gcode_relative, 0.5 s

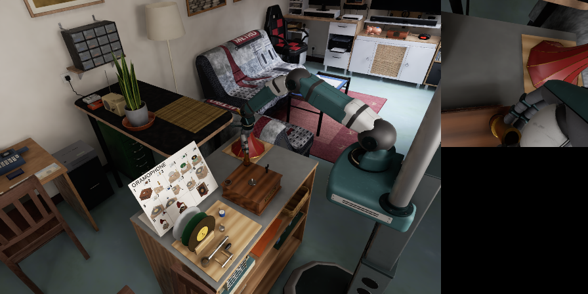R 636 -65 194, -42 43 -80, 57 -57 -59, 29, tips 15 23 124, 24 65 125, 5 69 126. Base. Camera -7 891 1107, 52 -60 -60, -79 -61 -7

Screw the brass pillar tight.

G91 G1 X-3.1 Y-0.8 Z-0.3 A-0.1 B-0.2 C-58.3 S14.8
